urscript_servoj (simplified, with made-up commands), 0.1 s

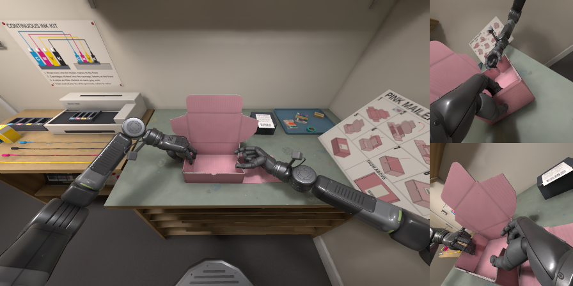R joints 45 59 -62 110 138 -4 5, 484 -97 76, 2 98 -20, 100 -2 0, 35, tips 16 13 124, 15 81 126, 6 44 74, -10 40 66, -21 39 59. L joints 52 33 -35 89 97 -81 -56, 490 104 53, 0 -30 -96, 2 95 -30, 12, tips 14 -34 124, 23 -61 127, 3 -61 121, -10 -40 59, -21 -37 54. Torso joints 220. Base. Head -1 38. Camera 131 -2 510, 71 -1 -70, -1 -100 0
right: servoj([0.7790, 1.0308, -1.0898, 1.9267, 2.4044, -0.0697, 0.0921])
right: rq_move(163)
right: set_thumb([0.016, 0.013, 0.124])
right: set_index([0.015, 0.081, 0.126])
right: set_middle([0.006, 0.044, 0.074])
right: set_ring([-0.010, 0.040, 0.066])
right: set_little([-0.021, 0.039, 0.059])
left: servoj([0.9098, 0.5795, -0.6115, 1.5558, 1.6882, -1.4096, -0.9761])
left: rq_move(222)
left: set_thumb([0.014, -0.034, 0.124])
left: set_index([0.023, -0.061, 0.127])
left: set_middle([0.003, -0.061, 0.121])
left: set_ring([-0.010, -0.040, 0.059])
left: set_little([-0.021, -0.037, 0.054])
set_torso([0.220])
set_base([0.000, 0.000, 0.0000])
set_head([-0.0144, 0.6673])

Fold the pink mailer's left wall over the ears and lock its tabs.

right: servoj([0.7409, 1.0169, -1.0660, 1.9088, 2.3993, -0.0798, 0.0738])
right: rq_move(133)
right: set_thumb([0.000, 0.007, 0.123])
right: set_index([0.010, 0.091, 0.124])
left: servoj([0.9863, 0.5707, -0.6922, 1.5738, 1.5868, -1.4644, -0.8810])
left: rq_move(253)
left: set_thumb([0.018, -0.052, 0.118])
left: set_index([0.021, -0.049, 0.123])
left: set_middle([0.004, -0.049, 0.114])
left: set_ring([-0.012, -0.034, 0.056])
left: set_little([-0.020, -0.038, 0.054])
set_torso([0.219])
set_base([0.000, 0.000, -0.0001])
set_head([-0.0156, 0.6671])
